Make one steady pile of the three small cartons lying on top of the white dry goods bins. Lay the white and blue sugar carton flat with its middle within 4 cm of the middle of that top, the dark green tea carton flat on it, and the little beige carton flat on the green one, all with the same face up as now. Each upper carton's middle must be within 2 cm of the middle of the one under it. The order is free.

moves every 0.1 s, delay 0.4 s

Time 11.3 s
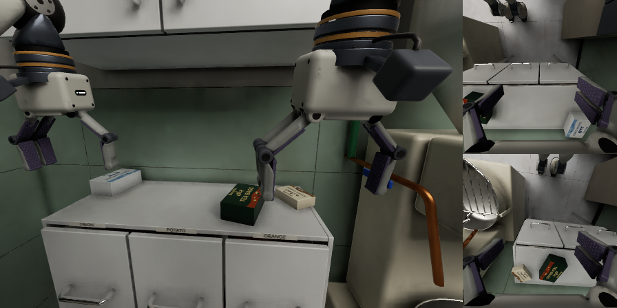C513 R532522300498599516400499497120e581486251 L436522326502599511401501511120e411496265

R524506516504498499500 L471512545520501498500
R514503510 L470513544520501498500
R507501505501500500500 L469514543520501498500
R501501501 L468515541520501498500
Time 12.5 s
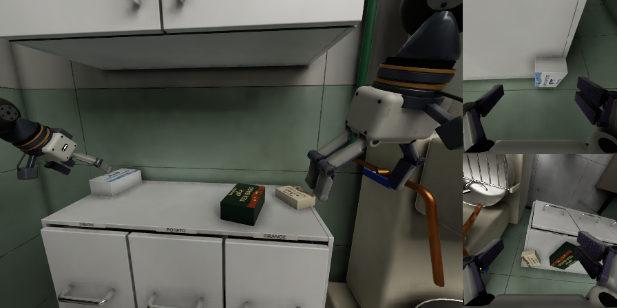C513 R551527314496595531401500487120e598494250 L400540378514567573402500518120e397519270

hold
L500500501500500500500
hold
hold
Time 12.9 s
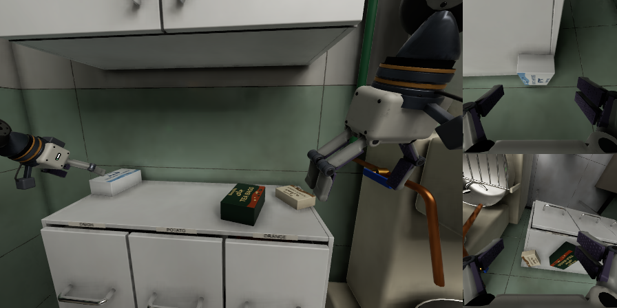C513 R551527314496595531401500487120e598494250 L393543383514560578402500518120e396524273

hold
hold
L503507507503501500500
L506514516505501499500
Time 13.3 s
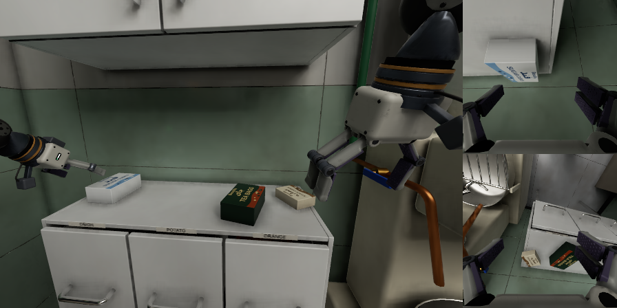C513 R551527314496595531401500487120e598494250 L393543383514560578402500518120e396524273

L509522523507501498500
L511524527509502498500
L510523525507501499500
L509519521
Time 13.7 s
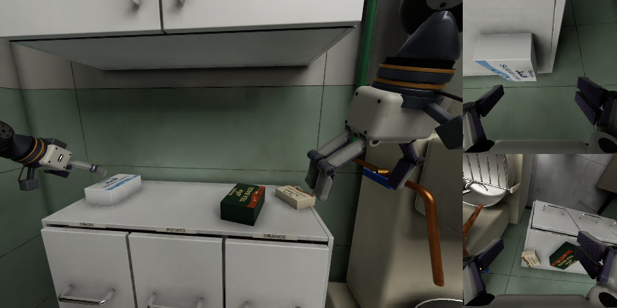C513 R551527314496595531401500487120e598494250 L394545385515558580402500519120e396524273

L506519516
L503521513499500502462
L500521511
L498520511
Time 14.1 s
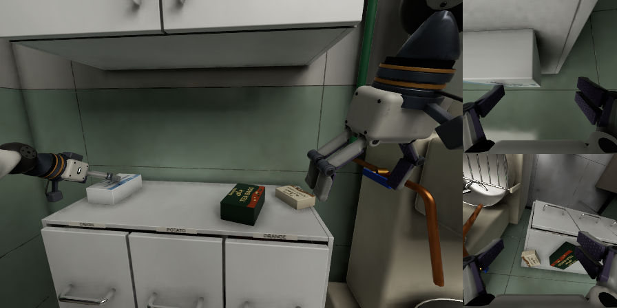C513 R551527314496595531401500487120e598494250 L398552395518549585402501520120e400531279

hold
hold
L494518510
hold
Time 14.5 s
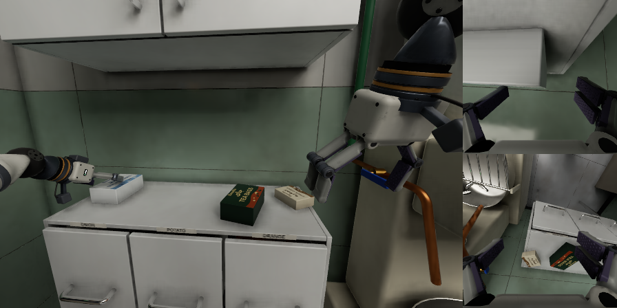C513 R551528314496595531401500487120e597495251 L400554398523548585403506523118e403534285

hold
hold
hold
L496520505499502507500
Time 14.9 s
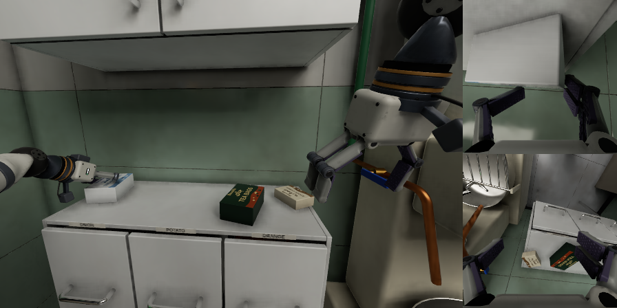C513 R551528314495595531401500487120e597495251 L400553399521548585402507520085e404534285

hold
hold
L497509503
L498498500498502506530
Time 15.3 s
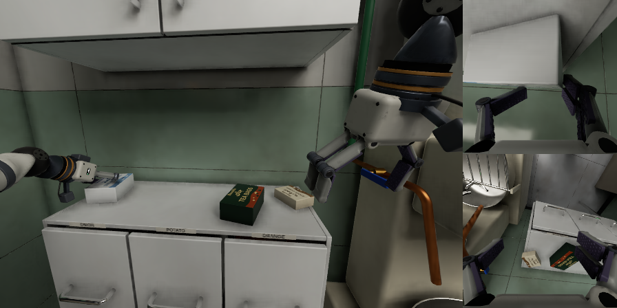C513 R551528314495595531401500487120e597495251 L400553399519548586402505519082e404533285

L500487496498500506500
L503477492498496504500e494483490
L505478487496492502500
L506490486493489501500
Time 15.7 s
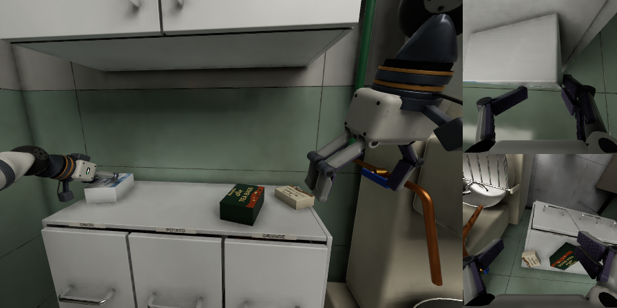C513 R551528314496595531401500487120e597495251 L400553398518549585402504518078e404532284

L505501488491487501500
L505502488491487501500
L505501488493489501500
L503502490494491500500
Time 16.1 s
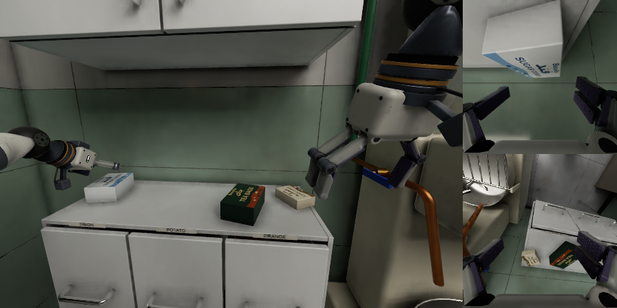C513 R551527314496595531401500487120e598494250 L401545394509554584401501510118e402526280

L501504495496495500500
hold
hold
hold
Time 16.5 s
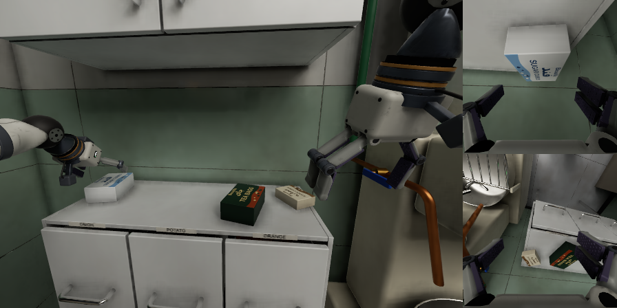C513 R551527314496595531401500487120e598494250 L403544389494562578400500493120e403518277

hold
hold
L500504500
L500504500
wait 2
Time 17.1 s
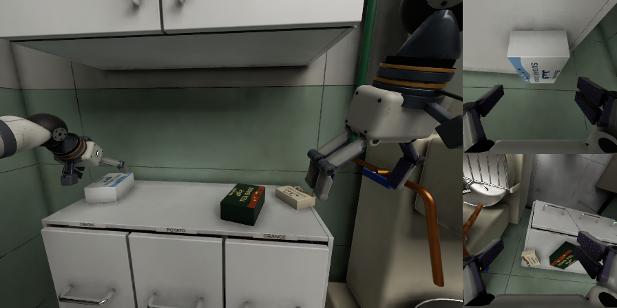C513 R551527314496595531401500487120e598494250 L403545388492564576400500490120e404516277

L500512506
L500522513500499500500
L499528517
L499526516
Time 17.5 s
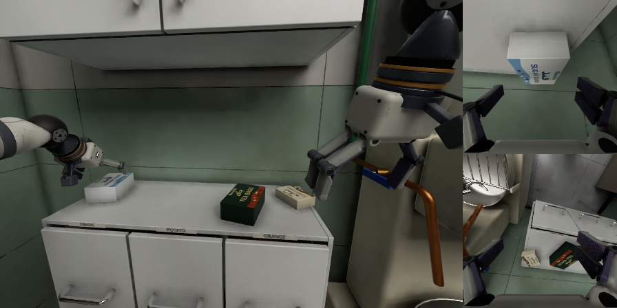C513 R551527314496595531401500487120e598494250 L403545388492564576401500490120e404516277

L500521511
L500515508500500500463
L500509505
hold
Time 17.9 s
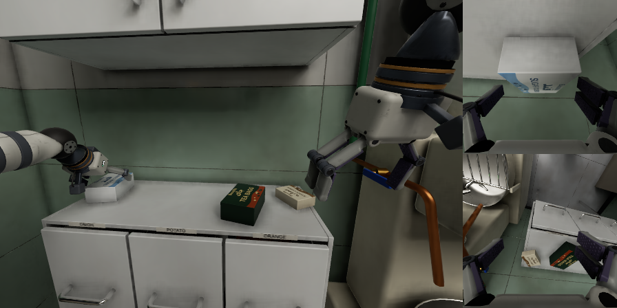C513 R551527314496595531401500487120e598494250 L403554393492564576401500489120e407520281

L500502501
hold
hold
hold
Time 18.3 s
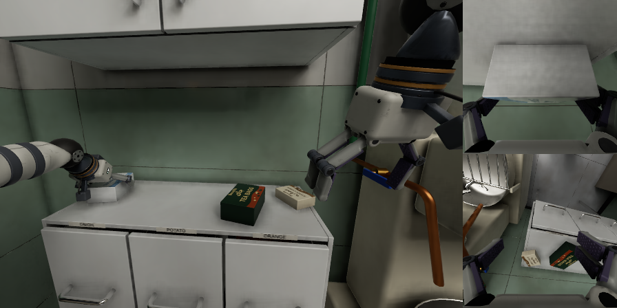C513 R551527314496595531401500487120e598494250 L403559396492565576401500489112e409524285

L500502501500500501493
L500502501500500501504
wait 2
L508495499
L518489496
L534484493500499500500
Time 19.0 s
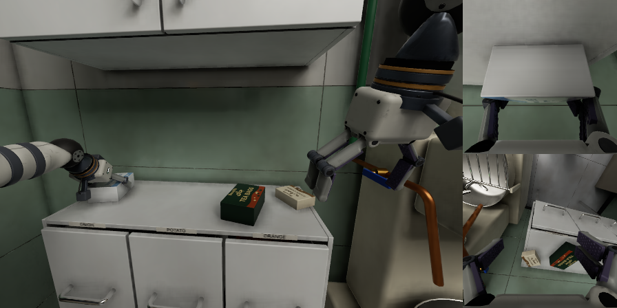C513 R551528314496595531401500487120e598494250 L403559396492564576401500489088e410524285

L545485489500498499500e507478494
L552489487500496500500e512478497
L553494487500495500500
L554495487500495500500
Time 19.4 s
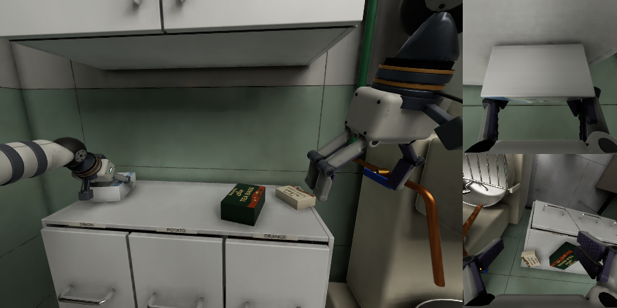C513 R551527314496595531401500487120e598494250 L407558395491564576401499489088e410521284

L554496487500495500500
L553496487500495500500
L553498487499494499500e532489506
L554499487499494499500e534493507
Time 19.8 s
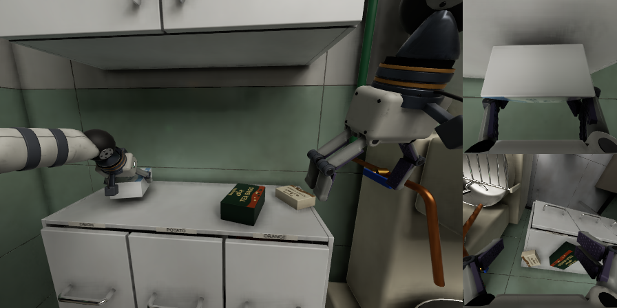C513 R551527314496595531401500487120e598494250 L426553391487564576401500483088e415512282

L554500487500495500500
L553501488500496500500
L548506488500497500500
L539507491
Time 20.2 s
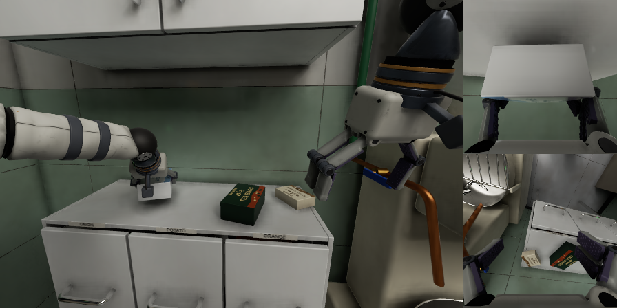C513 R551527314496595531401500487120e598494250 L448552385481564574403500475088e427505284

L528506493
L515503496
hold
L500499500
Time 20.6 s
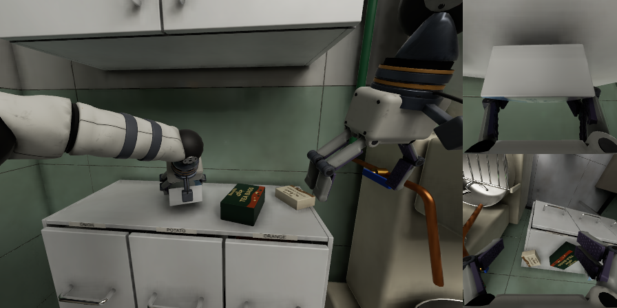C513 R551528314496595531401500487120e598494250 L469553380475564572405500468088e443503286

hold
hold
hold
L500498499
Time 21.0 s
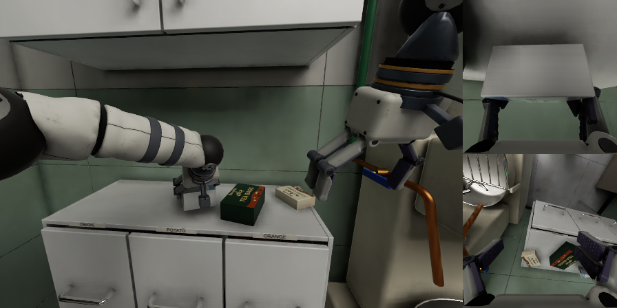C513 R551528314496595531401500487120e598494250 L477555378475564573405500468088e449503286

L500497499
Le498501501
hold
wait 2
L500503499
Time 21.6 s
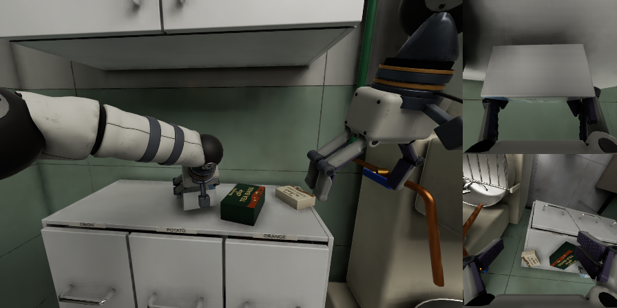C513 R551528314496595531401500487120e598494250 L477555378476564573405500468088e449503286

L500508499
L499510500
L499508500500500500532
L500506499
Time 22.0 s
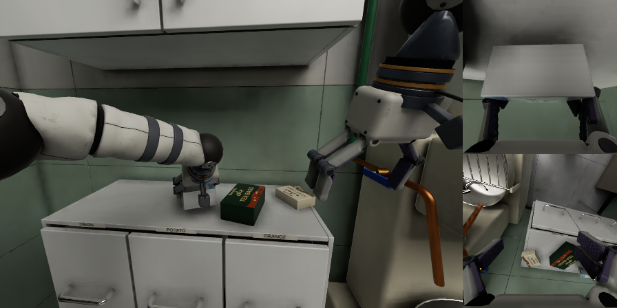C513 R551527314496595531401500487120e598494250 L477554378475564573405500468088e448503286

L501503499
L501501499
hold
hold
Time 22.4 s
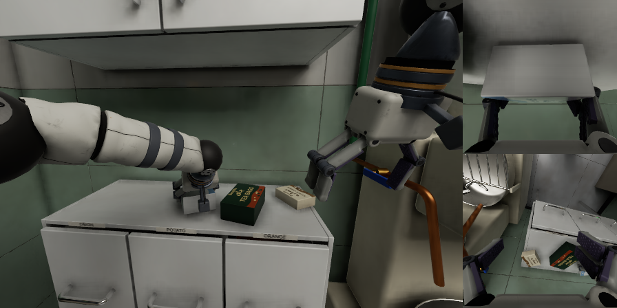C513 R551527314496595531401500487120e598494250 L477558378475564573405500468088e448504287

hold
hold
hold
L503492491
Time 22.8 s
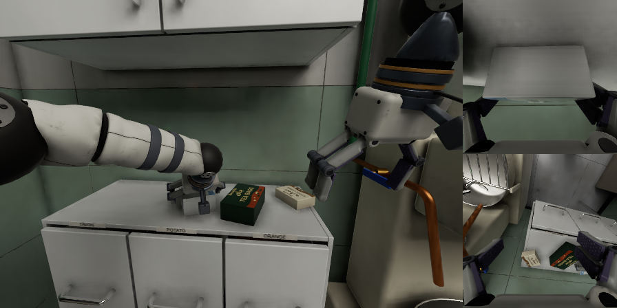C513 R551528314496595531401500487120e598494250 L477559378476564573405500468120e448504287

L506484482
L509476473499502500500
L511474470498505500500e486481483
L513476473496511500500e482484484
L514481478495515500500e482489488
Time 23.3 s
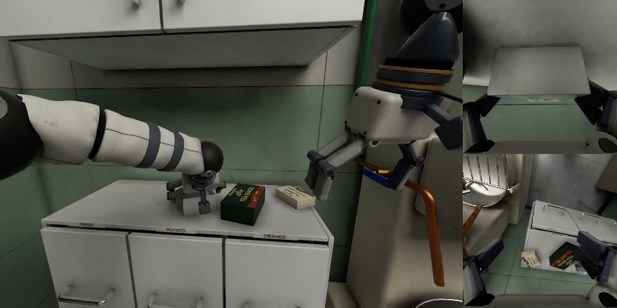C513 R551528314496595531401500487120e598494250 L478557376476564573405500468120e448503286

L518485483495517500500e484494492
L521487486495517500500
R500500500 L524493489494518500500
L525495492494517500500
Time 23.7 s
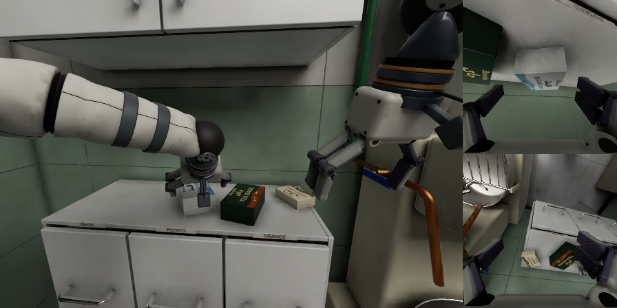C513 R551527314496595531401500487120e598494250 L482547365484566573402499479120e443495280

L526497493495517500500
L528497493495517500500
L529500492495517500500
L529503494495516500500
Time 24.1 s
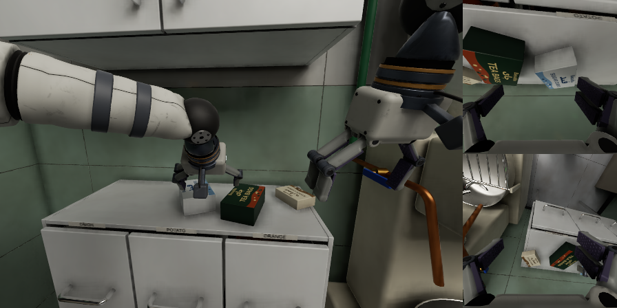C513 R551527314496595531401500487120e598494250 L491543359501571570400498504120e438494277

L525508499497511499500e508512513
L519512504498506499500
L511509505
L504505502500501500500
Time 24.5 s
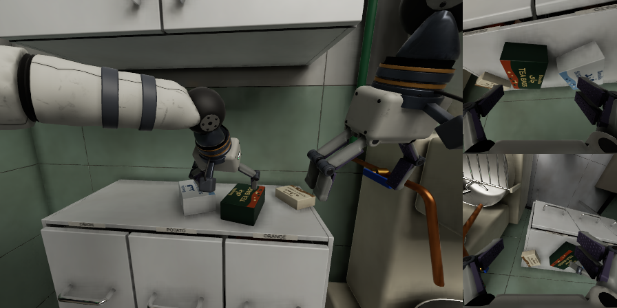C513 R551527314496595531401500487120e598494250 L503542356517576562404499528120e439496279

hold
hold
L502509508500500500484
L505519516
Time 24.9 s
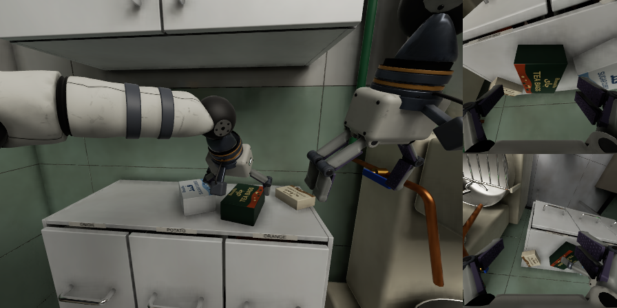C513 R551528314496595531401500487120e598494250 L510546357522578558406500535120e442500284

L507526521
L506525520
L505520516
L503514511501500499479
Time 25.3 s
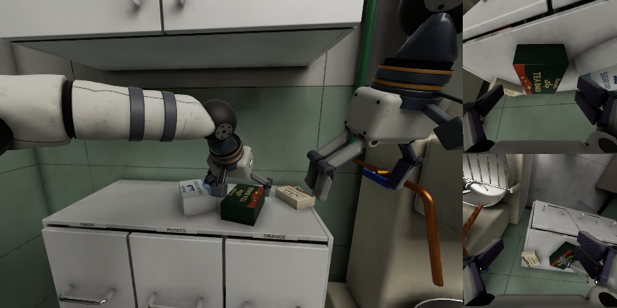C513 R551528314496595531401500487120e598494250 L511549360522578559407500536120e443501285

L501507507
L501504504
hold
hold
